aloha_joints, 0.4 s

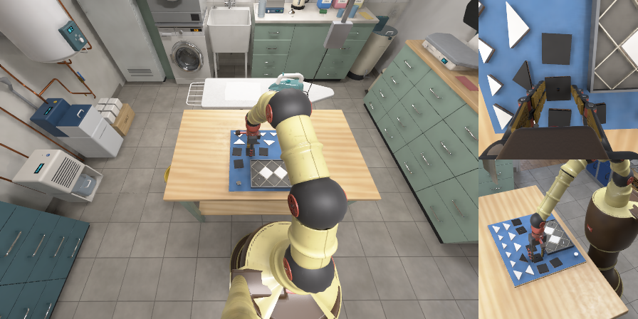R joints -11 33 33 77 0 37 101, 649 118 918, 0 0 -100, -100 0 0, 58. Torso joints 330. Base. Camera 48 193 1806, 51 0 -86, 0 -100 0
[-0.188, 0.572, 0.573, 1.348, -0.003, 0.648, 1.758, 0.44, 0.330, 0.000, 0.000, 0.000]

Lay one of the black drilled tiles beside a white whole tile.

[-0.190, 0.512, 0.570, 1.387, -0.008, 0.664, 1.746, 0.40, 0.330, 0.000, 0.000, 0.000]
